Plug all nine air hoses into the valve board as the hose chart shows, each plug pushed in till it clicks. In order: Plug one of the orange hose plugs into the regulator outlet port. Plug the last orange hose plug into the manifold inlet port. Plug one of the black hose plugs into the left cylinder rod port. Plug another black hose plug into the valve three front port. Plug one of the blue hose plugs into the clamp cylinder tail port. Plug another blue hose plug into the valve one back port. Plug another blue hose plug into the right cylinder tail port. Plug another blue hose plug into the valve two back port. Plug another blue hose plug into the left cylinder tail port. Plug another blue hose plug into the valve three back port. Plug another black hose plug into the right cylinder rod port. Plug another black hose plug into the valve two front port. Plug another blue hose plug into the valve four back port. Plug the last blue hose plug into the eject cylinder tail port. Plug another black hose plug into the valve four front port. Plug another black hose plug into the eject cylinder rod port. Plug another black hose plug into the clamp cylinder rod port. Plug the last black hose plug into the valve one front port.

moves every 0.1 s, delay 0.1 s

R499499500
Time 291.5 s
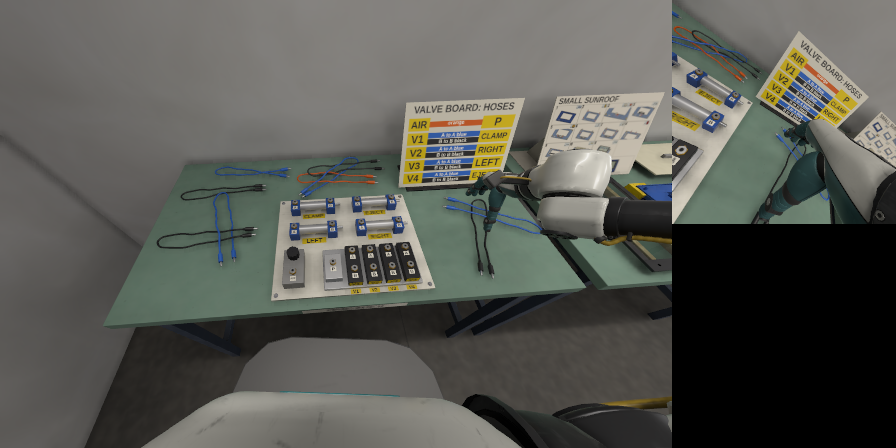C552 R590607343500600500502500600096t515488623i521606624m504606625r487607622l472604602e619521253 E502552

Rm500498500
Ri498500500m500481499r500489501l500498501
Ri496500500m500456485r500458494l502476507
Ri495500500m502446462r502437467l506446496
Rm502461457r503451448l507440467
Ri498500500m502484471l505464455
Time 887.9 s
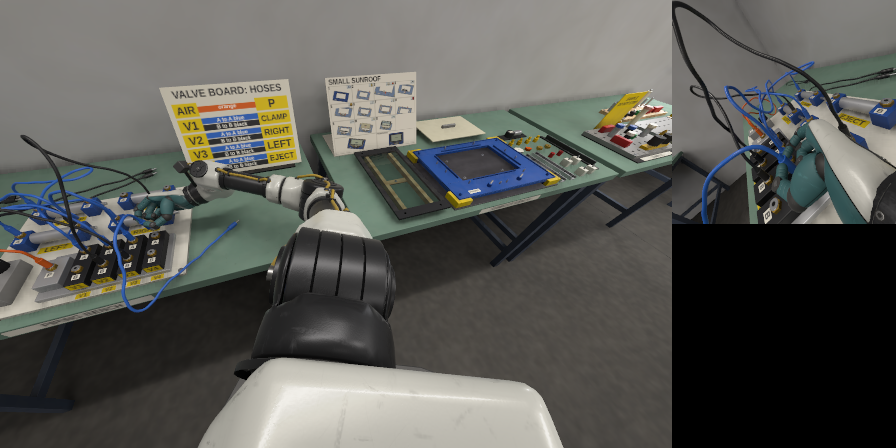C549 R377618341459534416410500544002t519534606i519557607m507545562r490543555l478542550e494591343 E415549

hold
R497503496
R494508494
R496509495
R499506498
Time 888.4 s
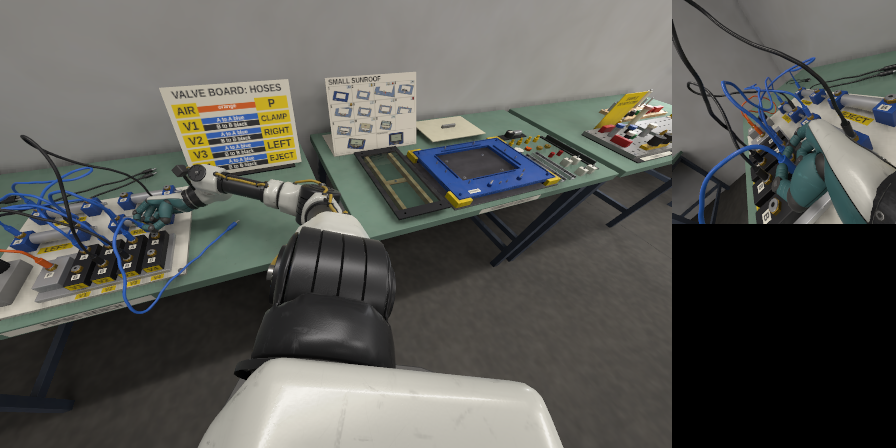C549 R376620340459534416410500544002t519534606i519557607m507545562r490543555l478542550e492594341 E415549

R501504499
R502503500
R503503500t499509495i502490494m500500501
R503503501t499511494i503488493
R504502502t499514493i503486491
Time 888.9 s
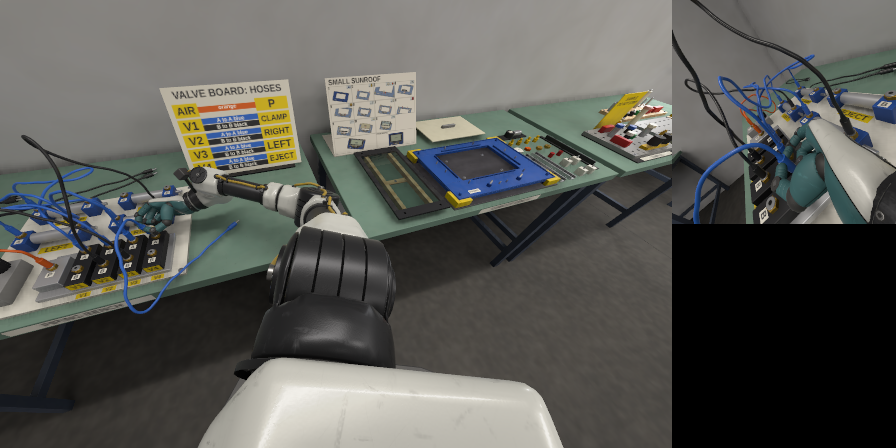C549 R376622340459534416410500544002t520534605i519557607m506545562r490543555l478542550e492595340 E415549

R504502502t500515492i504484490
R504502503t500517491i504482488
R504502504t501518490i504481487
R505502504
R504502504
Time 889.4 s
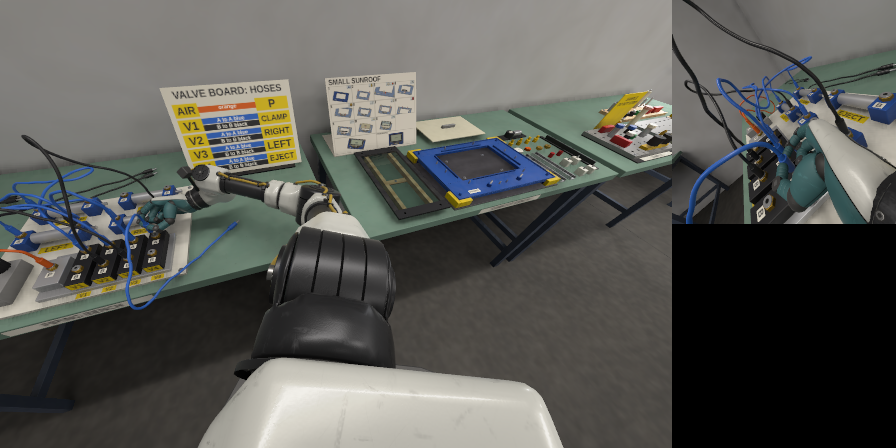C549 R377622342458534416410500544001t519535605i519557607m506545563r490543555l478542550e492594341 E415549

R502503502
R500504499
hold
hold
hold
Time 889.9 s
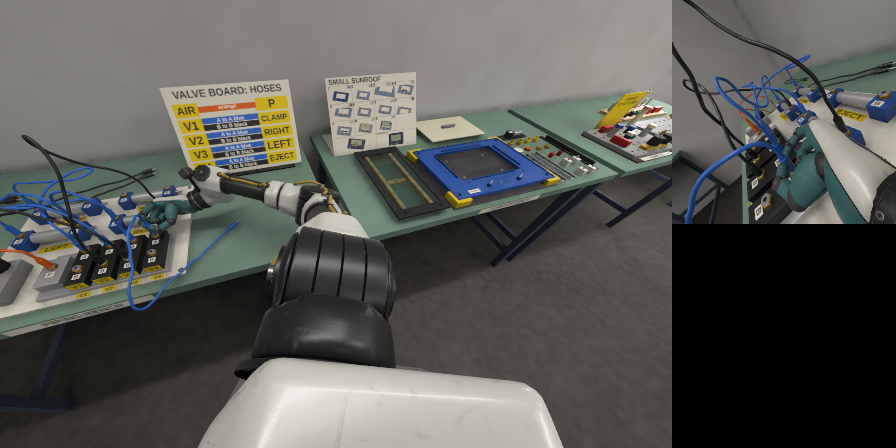C549 R377623342459534416410500544001t519535605i519557607m506545563r490543555l478542550e492594341 E415549

hold
R502503499507500496500
R502505498513500493500
R502507499511500495500
R502507500t501517491i504481485
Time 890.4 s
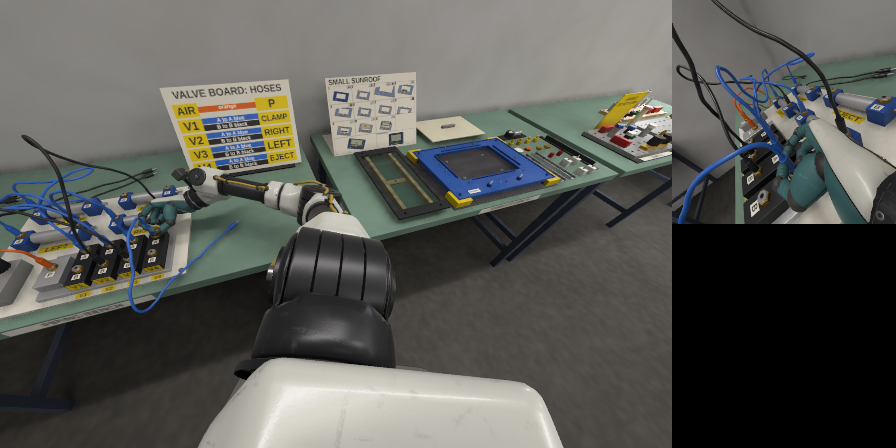C549 R377624342461545420410500544001t519535605i519558607m506545563r490543555l478542550e493594341 E415549

R502508501
R502509501
R503510501
R504510502t501518490i504481487
R504510503
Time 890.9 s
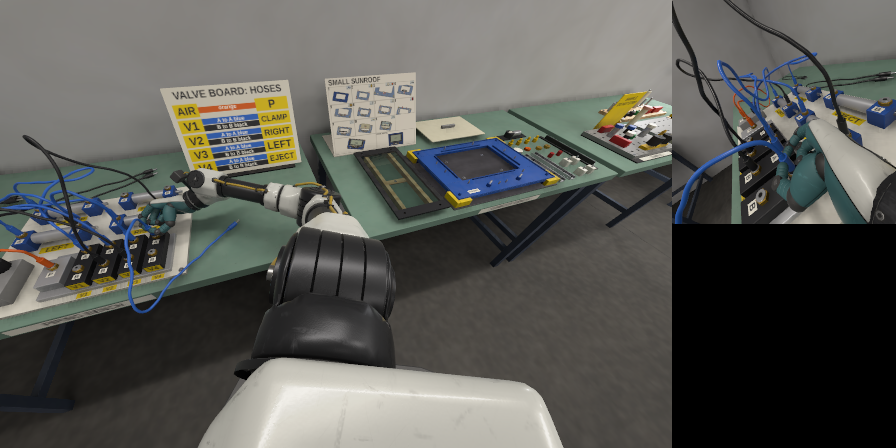C549 R377625342461546421410498544001t519536604i519558607m506545563r490543555l478542550e493595341 E415549

R503510503
R502509503
R501506502
R501507502
R501508502
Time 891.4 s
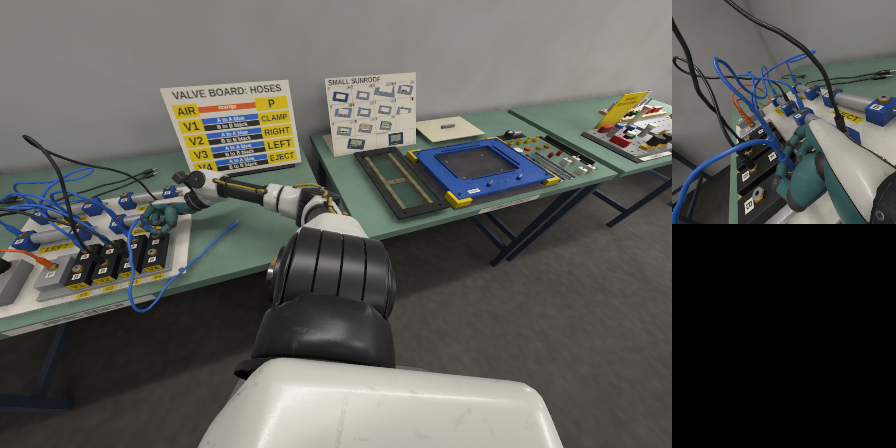C549 R377626342461546421410499544001t520536604i519558608m506545563r490543555l478542550e492596341 E415549

R501508501
R502509501
hold
R503509502
R503508502
R502506501
hold
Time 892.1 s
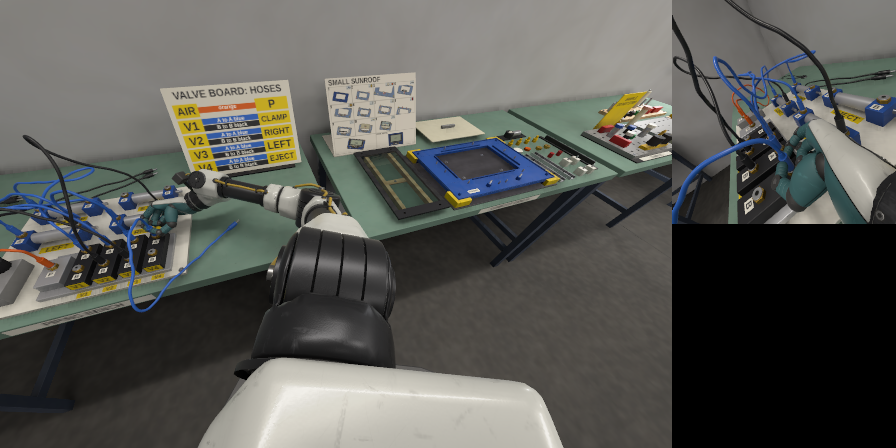C549 R377627343461546421410498544001t520536604i519558607m506545563r490543555l478542550e492596341 E415549

hold
R501502500t500513494i503485490
R500499499t500505498i501494497
R500498499t500499500i500501500
Rt500497501i500503500
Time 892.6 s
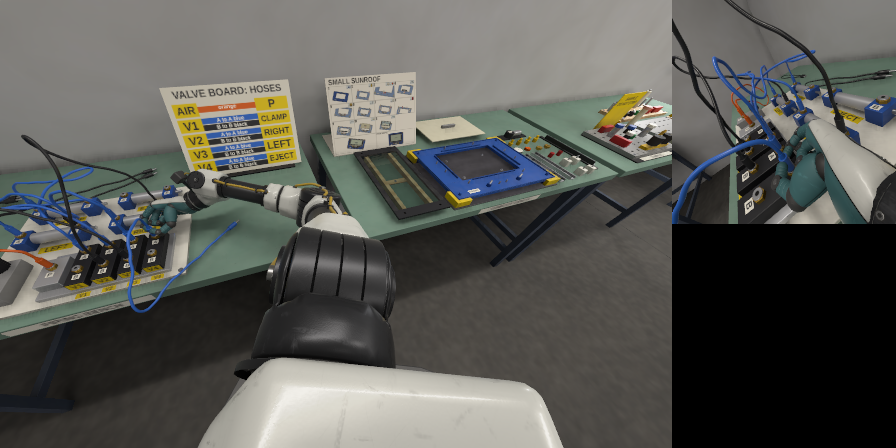C549 R377626342461547421410499544002t520535604i519558608m506545563r490543555l478542550e493595340 E415549

R501498500t500495501i499504500
R502496501t498492501i499507500m500499505r500498504l500498504
R504493505t497494501m500498507r500499503l500499503
R506490510499500500500t498498501i500503500m500498508r500498506l501498505
R510490517497500501500m500500506l501499503
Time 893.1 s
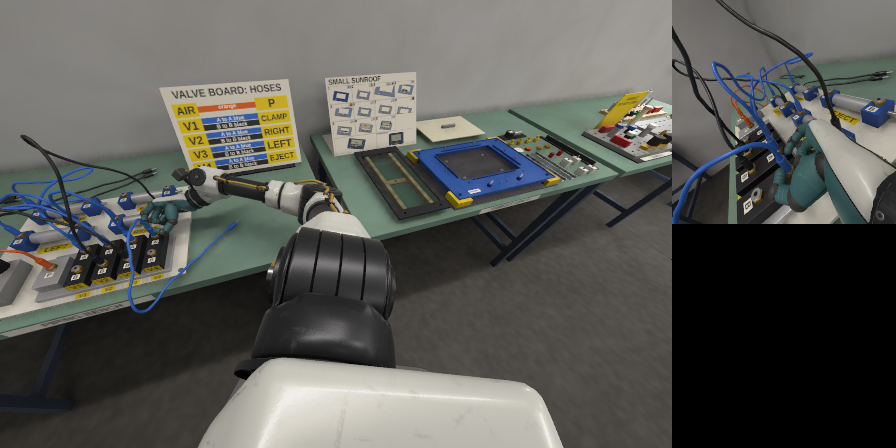C549 R378625344461547421410500544013t518527606i518566608m506543569r490542559l478541553e494594341 E415549

R513491521495500502500r500500502
R512492521494500503500m500501502r500500502l500500502
R510493516495500503500m500500501r500500502
R506495508497500502500l500500502
Rr500500502l500500502
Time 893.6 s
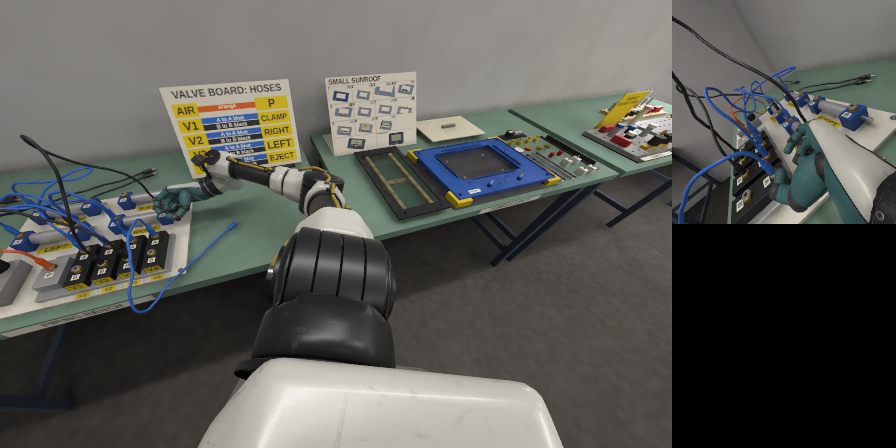C549 R383621353459538417410500544013t518527606i518566608m506544574r490541563l478539557e494588344 E415549

Rt499500500r500500502
hold
Rr500499501l501500501
hold
R501494501
R502487503
R503481504
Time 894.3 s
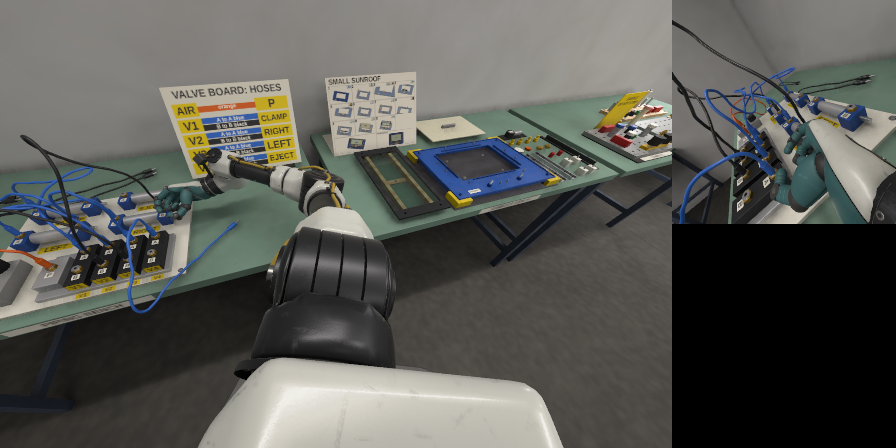C549 R383620354459538417410500544013t517528606i518566608m506544574r490540566l479539560e494587345 E415549

R504480503
R503485502
R502492500
hold
hold
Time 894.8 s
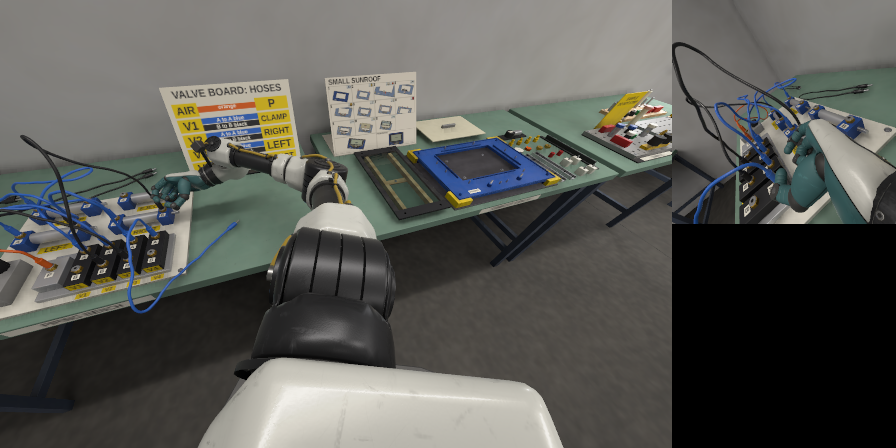C549 R384613356459538417410500544013t517528606i518566608m506544574r490540566l479539560e496581348 E415549

hold
B500495500
B500485500
B501475500
B501467499
B501462499
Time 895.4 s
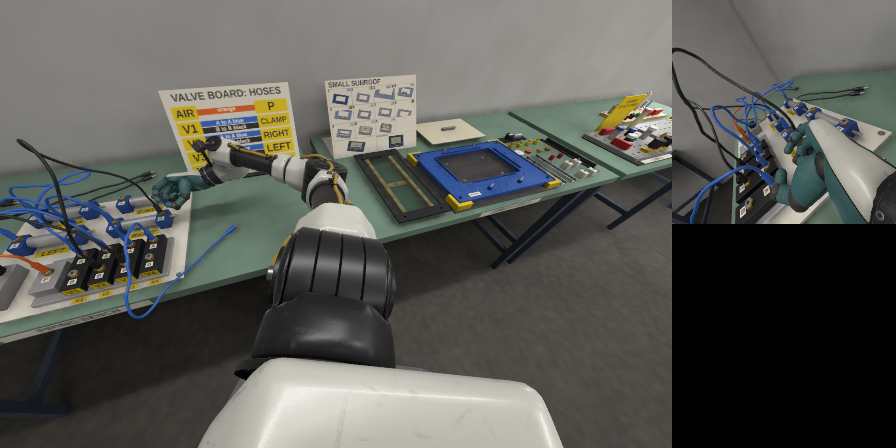C548 R385613357459538417410500544013t517528606i518566608m506544574r490540566l479539560e496582350 E415549

B501460500
B501461500
B500466499
B500471499
R501497497 B500480500
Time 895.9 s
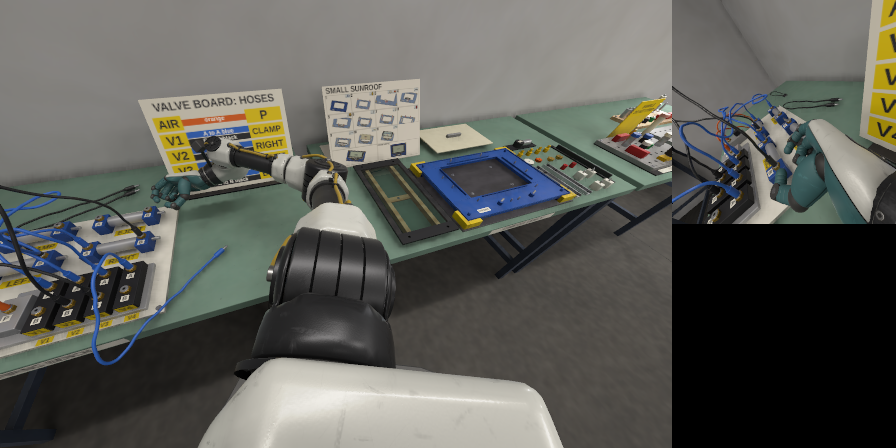C549 R385614356459537417410500544013t517528606i518566608m506544574r490540566l479539560e496581347 E415549

B500490500
hold
hold
hold
hold
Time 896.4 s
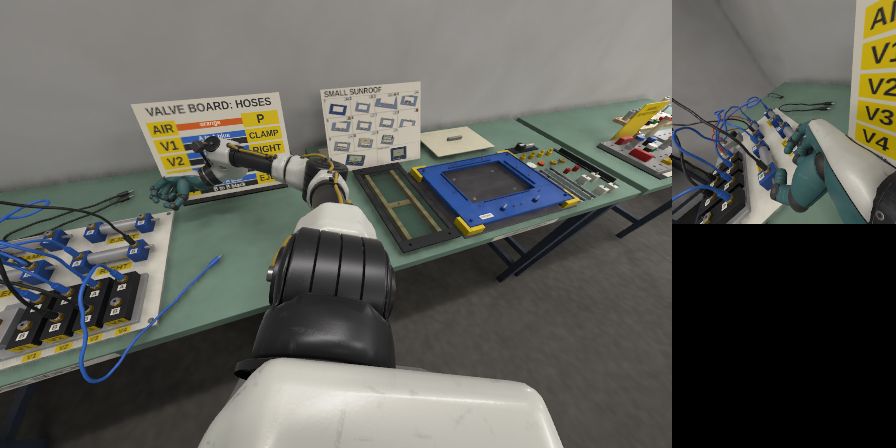C549 R384613355459538417410500544013t517528606i518566608m506544574r490540566l479539560e496581347 E415549

hold
hold
hold
hold
R503495499504498498500
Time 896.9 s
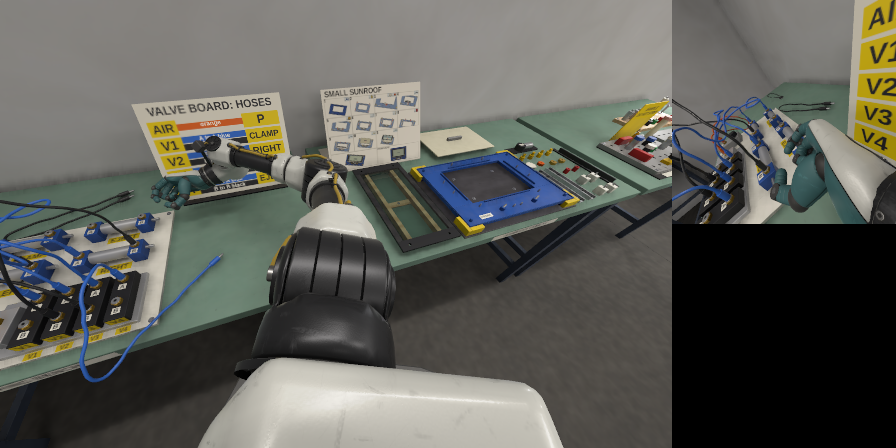C549 R384613356459538417410500544013t517528606i518566608m506544574r490540566l479539560e496581347 E415549

R505493501508495495500
R507491502512493493500
R508490501515492491500
R509490499519490488500
R510491496523489486500
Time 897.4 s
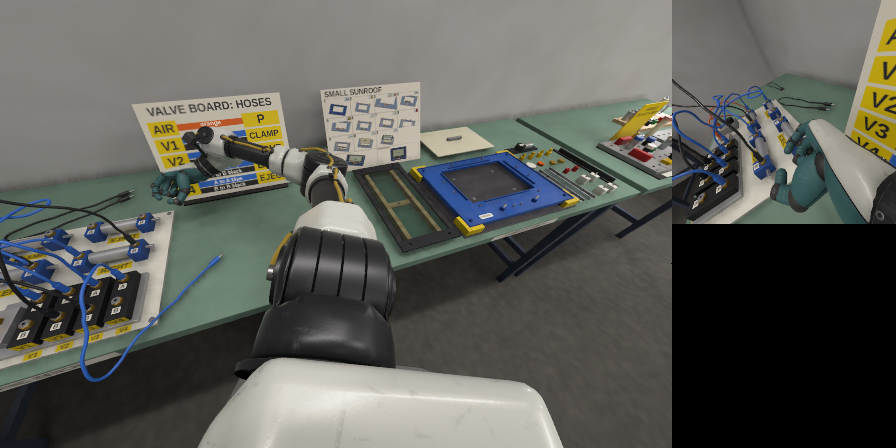C549 R387611357471554421407502536013t517528606i518566608m506544574r490540566l479539560e495578349 E415549

R509493492525490486500
R509494490526491485500
R509496488527492485500
R509496487528494486500
R510497485528496487500
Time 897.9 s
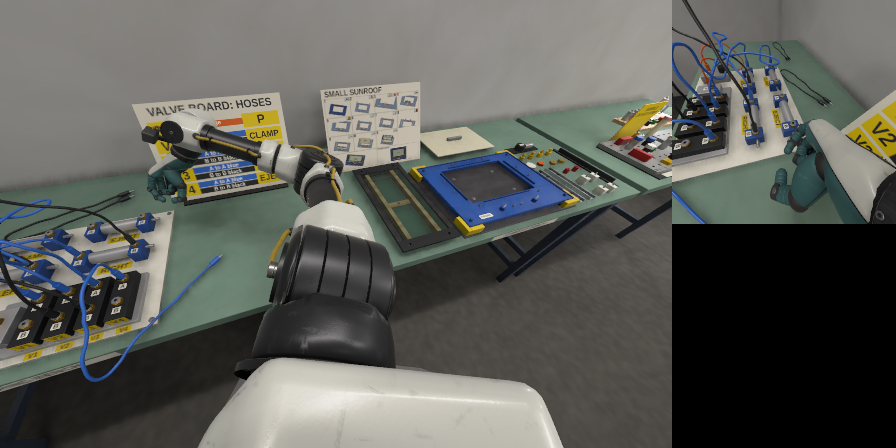C549 R393610355502588452404515523013t517528606i518566608m506544574r490540566l479539560e492578348 E415549

R511498484529499489500
R513498483530501491500
R516498483530504494500
R518499482527506497500
R519501481523507499500
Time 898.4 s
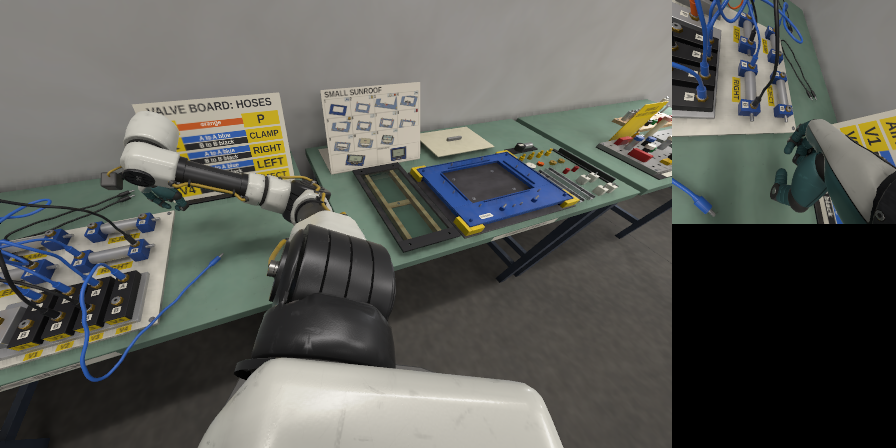C549 R401610350520598504407517533013t517528606i518566608m506544574r490540566l479539560e485594340 E415549

R525507478520509501500
R531513476517510502500
R536520473513508502500
R536526472508504501500
R528531478504500500500
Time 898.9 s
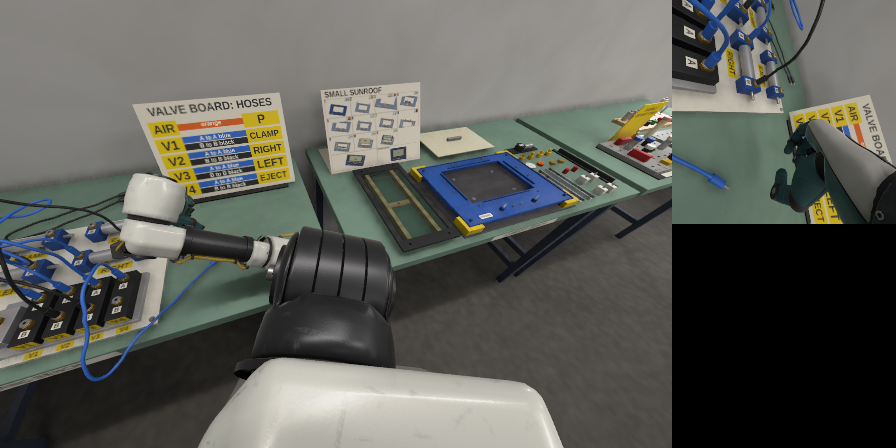C549 R415614340519592533414500551013t517528606i518566608m506544574r490540566l479539560e488618317 E415549

R516532486
R505528494499499498500
R500522498498500498500
R498512499
R499504499500500499500
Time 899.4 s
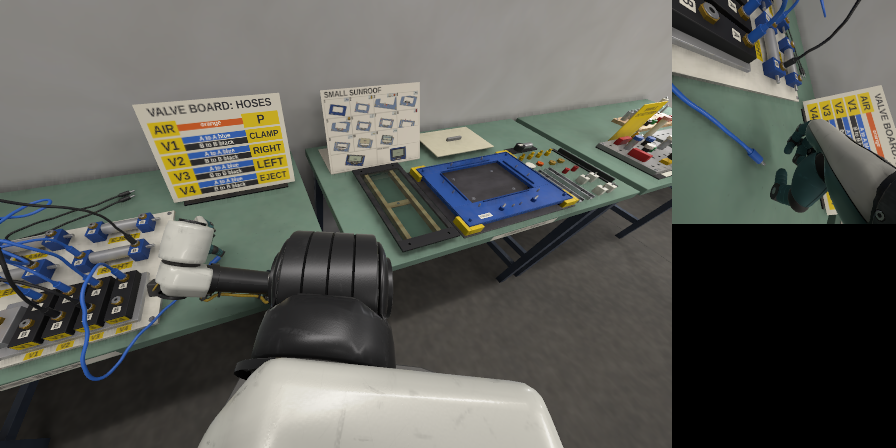C549 R422629334520591535414499551013t517528606i518566608m506544574r490540566l479539560e501626305 E415549

hold
hold
R497506495
R495514492501500499500
R494517491
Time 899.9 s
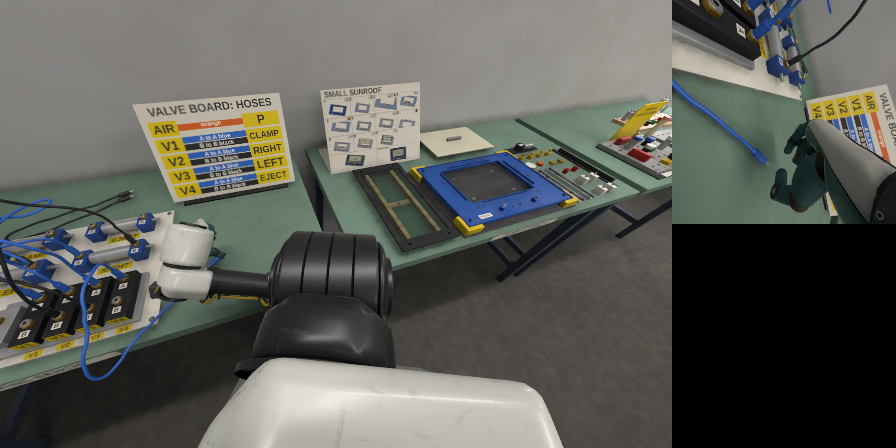C549 R422632334521591535414500551013t517528606i518566608m506544574r490540566l479539560e501627303 E415549

R494517492501499500500
R496514495501499500500
R499511498
R500507499
R500505499
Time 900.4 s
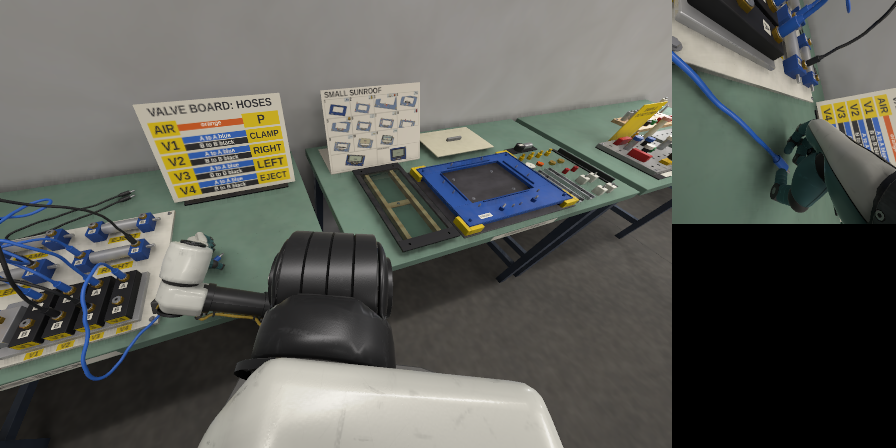C549 R420640331522591537414500550013t517528606i518566608m506544574r490540566l479539560e501630293 E415549

hold
R500499499
hold
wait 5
R500501499t500505500i500495500
R500503498
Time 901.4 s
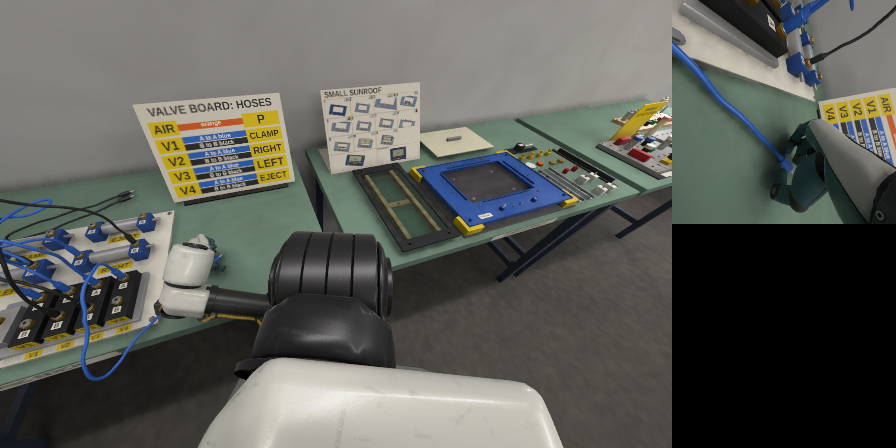C549 R420642331521591537414500550013t517528606i518566608m506544574r490540566l479539560e502630293 E415549

Ri500495500
Ri501495500
Ri501495500
Rt500502500i500495500
Rt501502498i500497498
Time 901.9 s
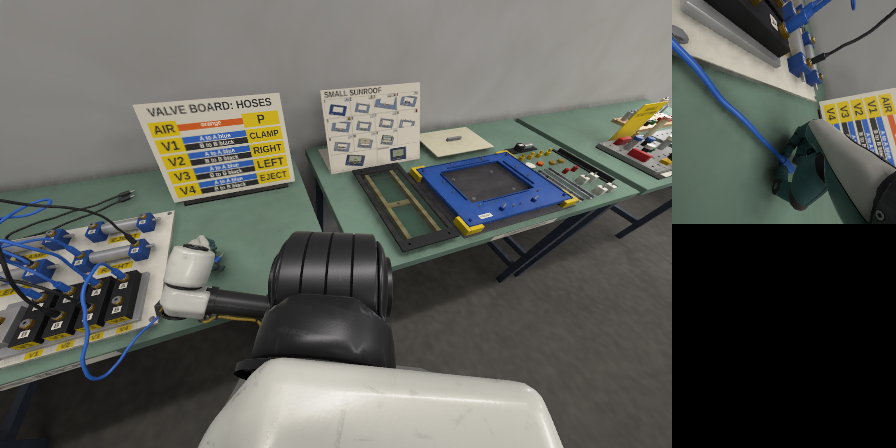C549 R420643331521591537414500550004t517532607i519559608m507544574r490540566l479539560e502631292 E415549

Rt502511494i502490494m500500498r500501498l500500498
Rt503519488i504483488m500500497r500500497
Rt501515492i503486491m500500497r500500497l501500497
Rt501512494i503487493m500500497r500500497
Rt500509496i502490495m500500497r500500497l501500498
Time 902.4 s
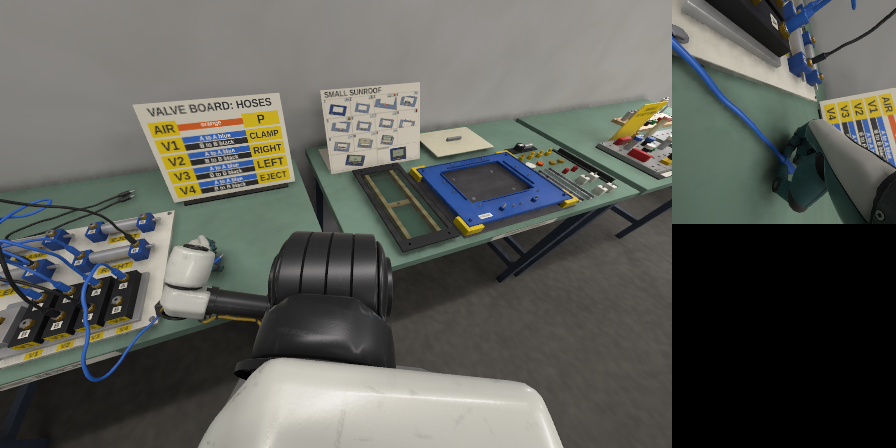C549 R420643331521591537414500550002t518534605i519558607m507544571r490540563l479539557e502631292 E415549

Rm500500497r500500497l500500498
R500498500m500500497r500500497l500500498
R500490502t500510495i502489494m500500497l500500498
R499480505m500500497r500501497l500501498
R498468504499499500500t501509496m500500497l500501498
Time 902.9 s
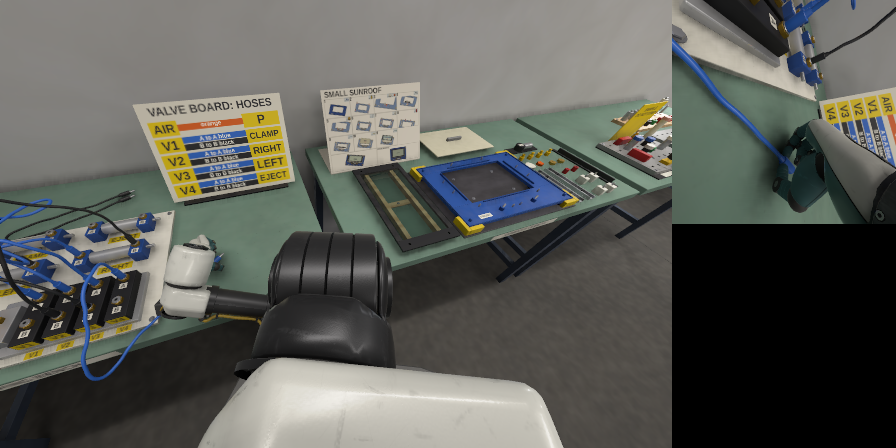C549 R420642332522591536414500550002t518534606i519558608m507544566r490540559l479540554e502630293 E415549

R496462502497498499500m500501498l500501498
R488459506495496498500r499501499
R479457513492494497500t500510495m500501499l500501499
R472455519491493498500t501513493i503487492r500501499
R467453522490493500500t500510495i502489494r500501499l500501499
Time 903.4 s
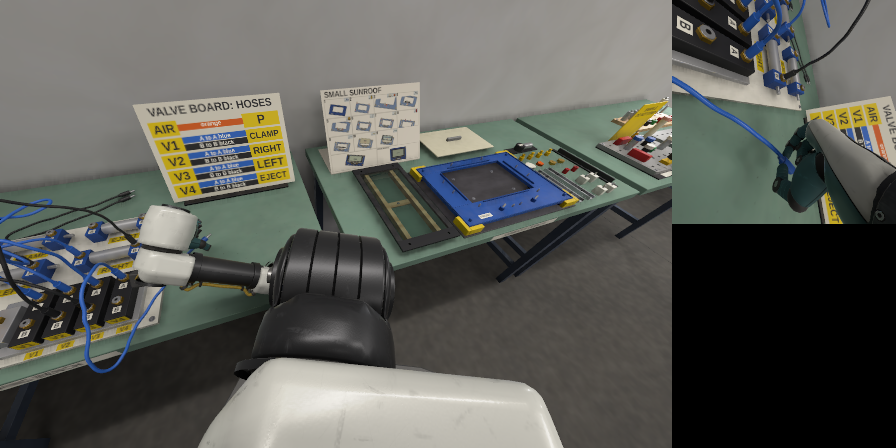C549 R415623336522593531411506545002t518534606i518558608m507545563r490541557l478541551e490622311 E415549

R469461520485494501500t501513494i503487492r500502499
R473470517481494502500t501515492i503485490
R479478515477495503500t502517490i504483488
R483483514474497505500t503520488i505480486
R486488513471500507500t503521488i504479485
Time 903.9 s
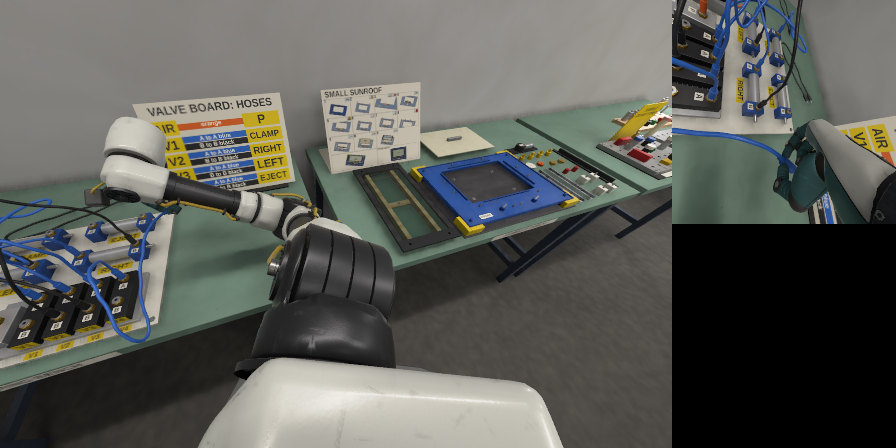C549 R400605345519598505406516531002t517535606i519557608m507545563r490543555l478542550e481597337 E415549

R488492513469503509500
R490496512468505510500
R492499512469507511500
R493501511470509512500
R494502511471511512500
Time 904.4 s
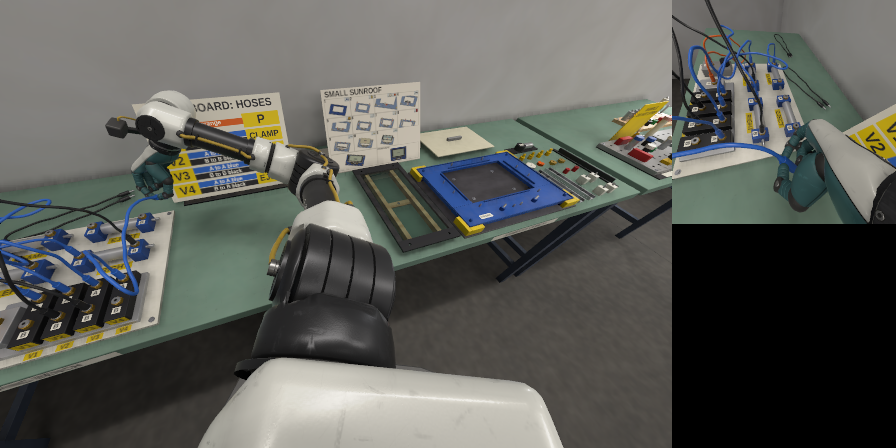C549 R393602350504588452405518525001t517535606i519557608m507545563r490543555l478542550e491576349 E415549

R495503511472512511500
R496503510474513511500
R497502507478512509500t503519489i504481486
R498501505482510507500i504480485
R499501503486508505500
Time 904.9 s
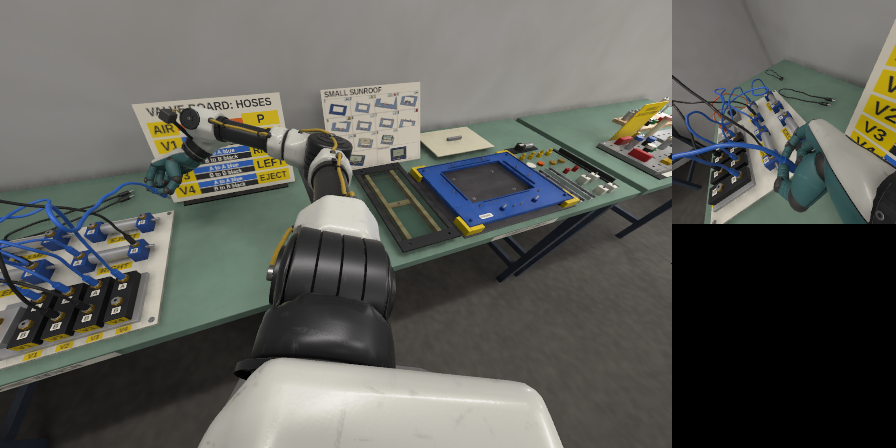C549 R389602354477554419408515537001t517535606i519557608m507545563r490543555l478542550e498569351 E415549

R499500502490506504500t502515492i503484489m500500499
R500499501494503502500t502510495i502488492r500501499l500500499
R501499499t502508496i502490493
hold
Rm500500501r500499500l500500501
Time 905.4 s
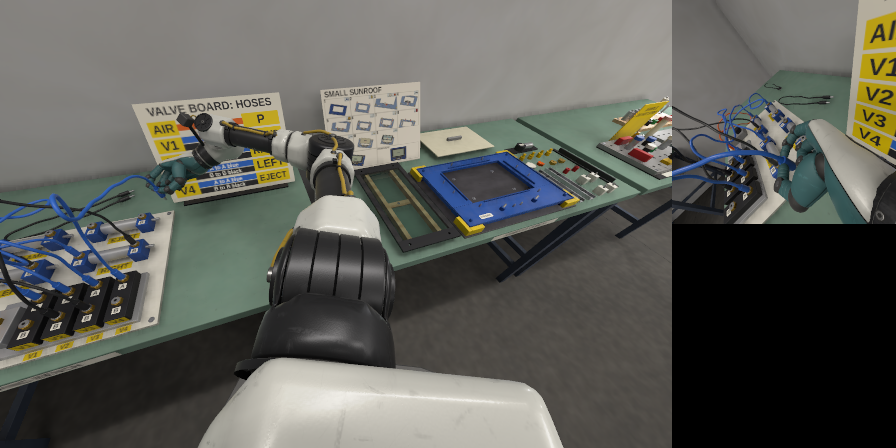C549 R388602356467538414411517542001t517535606i522557608m507545562r490544555l478542550e499569351 E415549

hold
hold
R501498498
hold
hold
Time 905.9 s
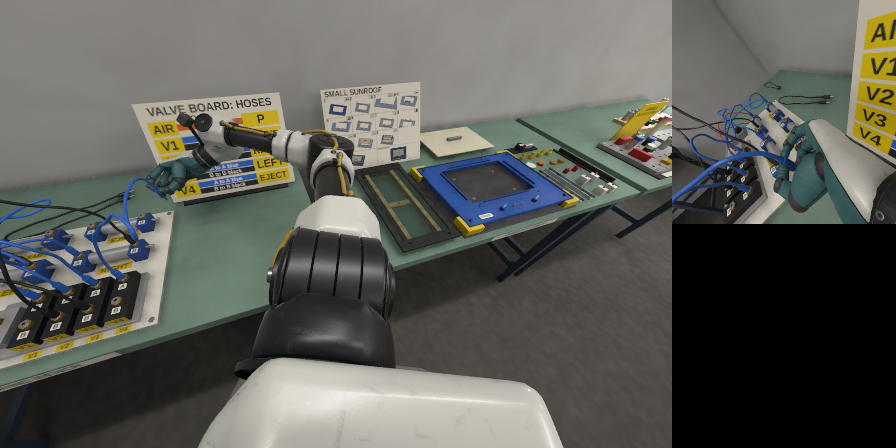C549 R388602356467538414411517542002t517535606i521557608m507545563r490543555l477542551e499569352 E415549

R501498498
B501500500
B508503500
Rt503508496i500489493r499500501l501500500 B519508501
B529512502
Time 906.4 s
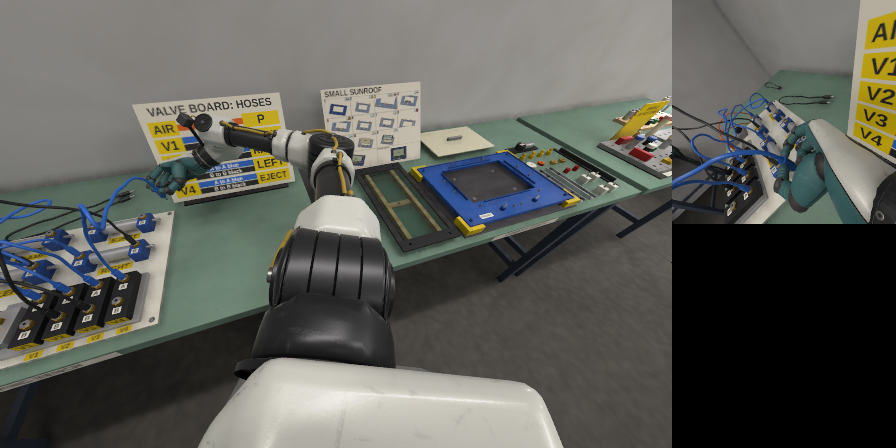C549 R388601355467538414411516542002t517535606i521557608m507545563r490543555l477542551e497569351 E415549

B532514502
B530513502
B521509502
hold
hold
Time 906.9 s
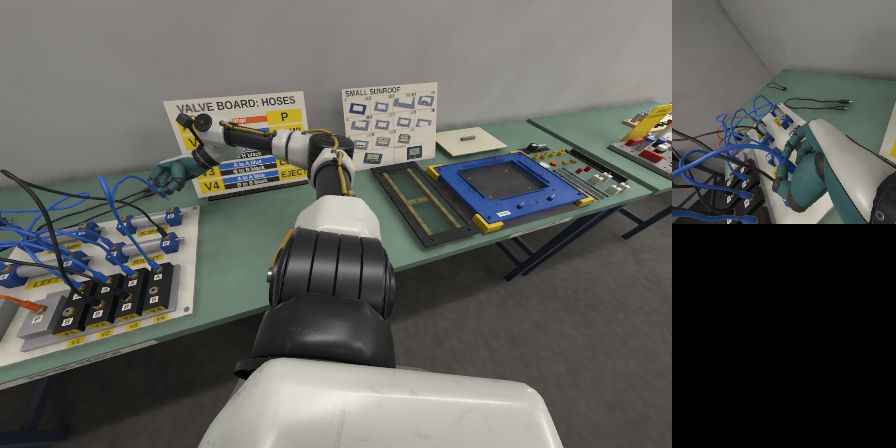C549 R389602356467539414411517542002t518534606i519557608m507545563r489543556l478542551e501569352 E415549

hold
hold
hold
hold
hold
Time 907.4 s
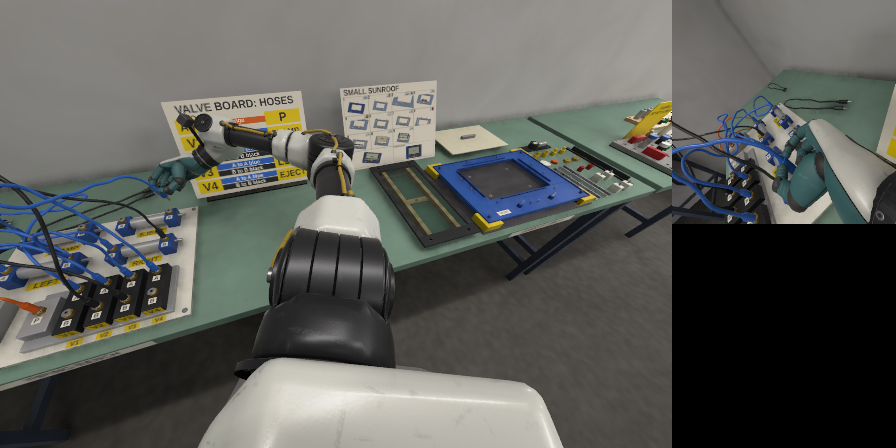C549 R388602355467538414411516542002t519534606i519557608m507545563r489543556l478542551e498569351 E415549

hold
hold
hold
hold
hold
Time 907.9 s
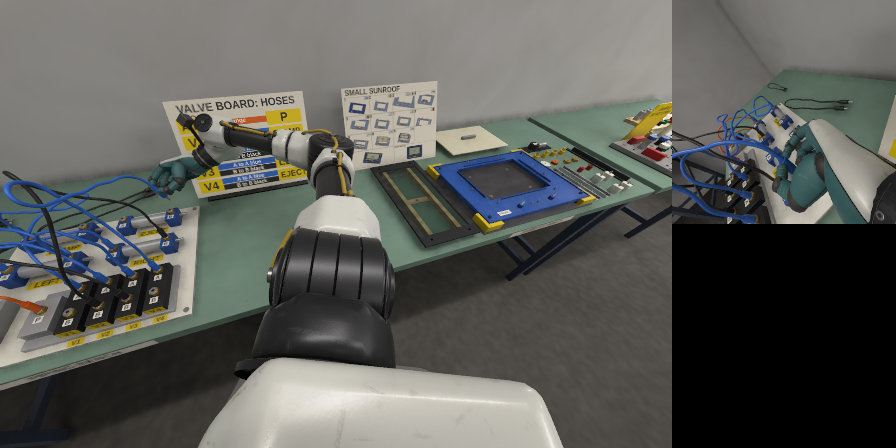C549 R388602355467538414411517542002t519534606i519557608m507545563r489543556l478542551e499569352 E415549

hold
hold
hold
hold
R495499502501502501500
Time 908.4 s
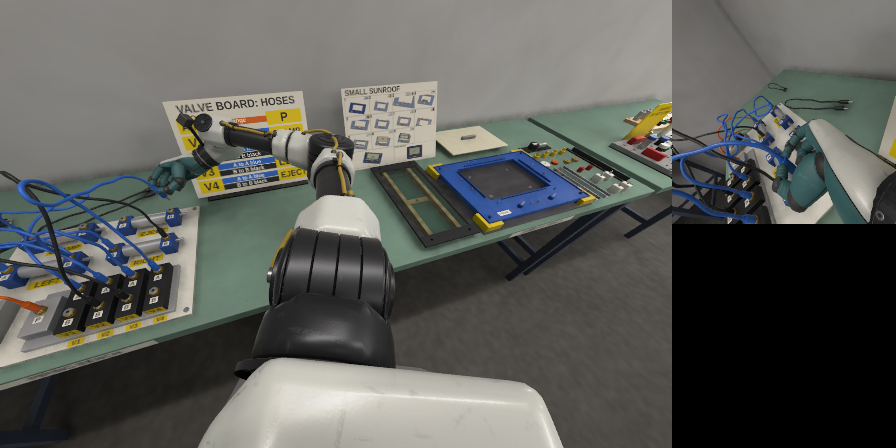C549 R388602355467538414411517542002t518534606i519557608m507545563r489543556l478542551e499569352 E415549

R489499505502505502500
R483500508502507503500
R477499509502508505500
R471499509502510506500t501509496i502488492
R465497509502511506500t501512495i502487491
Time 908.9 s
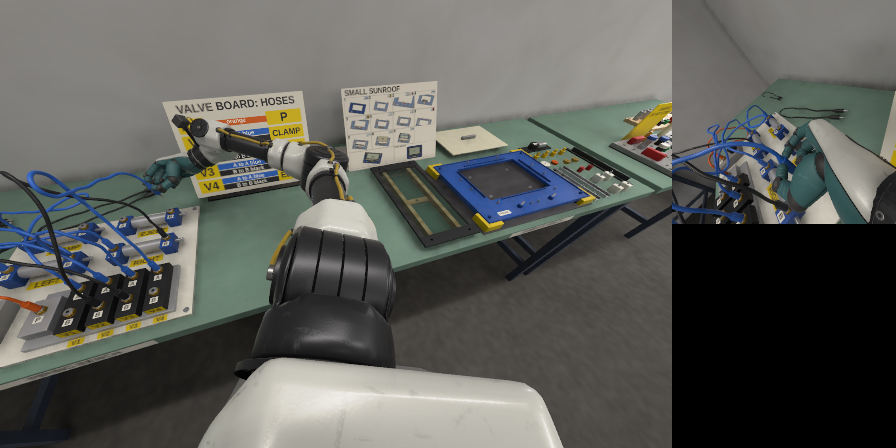C549 R381602359458539418414511550002t518534606i519557608m507545563r489543556l478542551e495577349 E415549

R460497506502511506500t502514493i503485489
R456499502501510506500t502516492i502483487
R456503495501508505500t503518490i503481485
R457507489500505504500t503520489i505480484
R465514484500503502500
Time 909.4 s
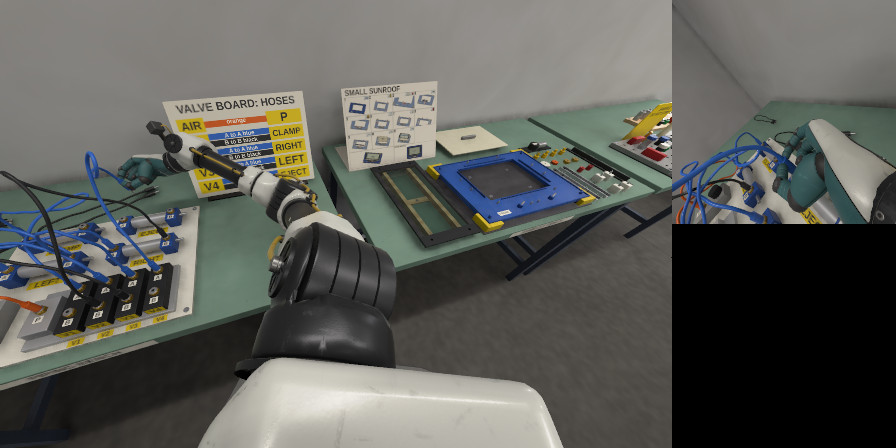C549 R359603362441535428423501564002t518534606i519557608m507545563r489543556l478542551e476592338 E415549

R474520483
R485523486
R493522489
R498518492
R499513494
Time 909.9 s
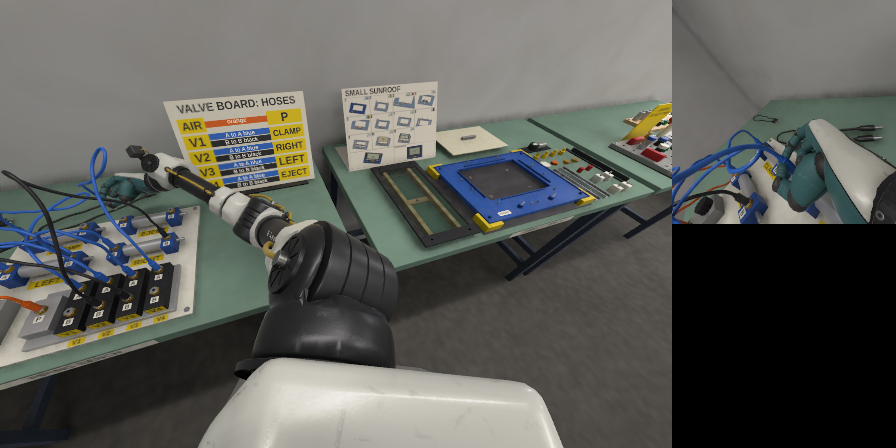C549 R346614356438534429425500566001t518535606i519557608m507545563r489543556l478542551e462596328 E415549

R500506496
hold
Rt502516492i504483487r500500499
Rt501512495i503486490m500501499r500501498l500500499
Rt500508497i502489493r500501499
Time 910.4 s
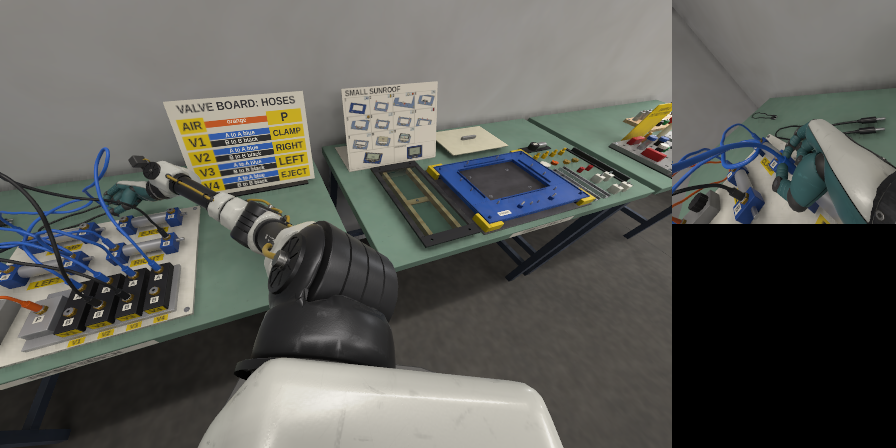C549 R345618354438534429425500566001t518535606i519557608m507545563r489543556l478542551e461597327 E415549

hold
Rt501508497m500499500l501500501
R501497499
hold
hold
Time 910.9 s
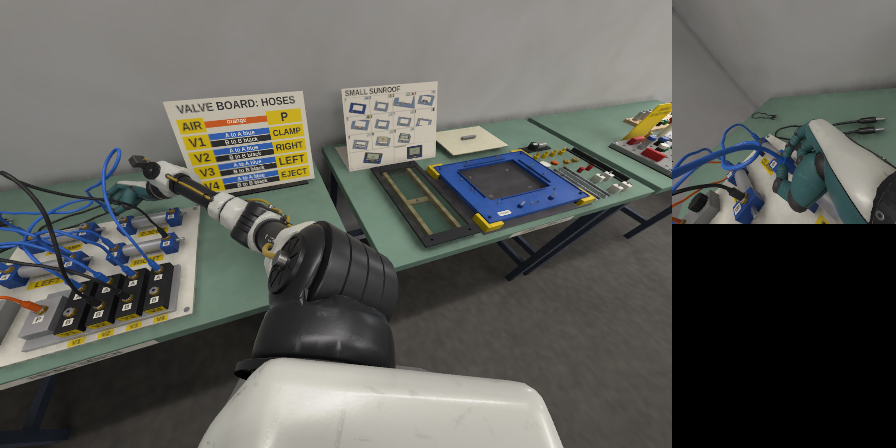C549 R345618354438534429425500566002t518534606i518557608m507545562r490544555l478542550e461597327 E415549

hold
hold
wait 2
R503500500
R503503501
R503505500
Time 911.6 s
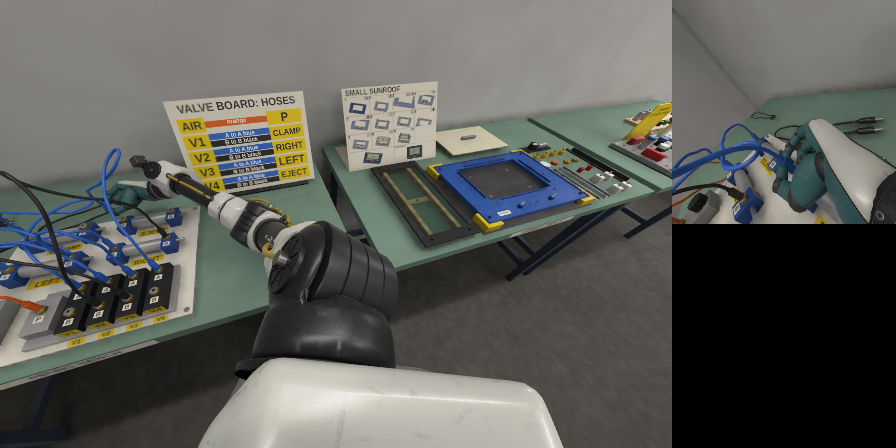C549 R346619355438534429425500566002t518534606i519557608m507545562r490544555l478542551e461597327 E415549

R501504499t501510496i502488492m500500501r500499500
R502504499t501509496i502489493
R503501499
R504500499
R504500499t503510496i502488492
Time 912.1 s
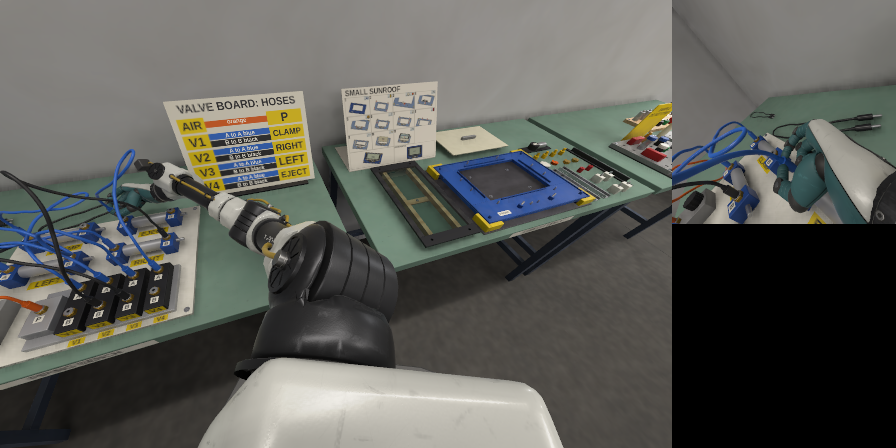C549 R346621355438534429425500566002t517534606i519557608m507545563r490543556l478542551e461597327 E415549

R504499500t502509496i502489492
R505498501t502510496
R505499502t502512494i503486490
R505499503t503515493i504484489
R502500501t503517492i504483487
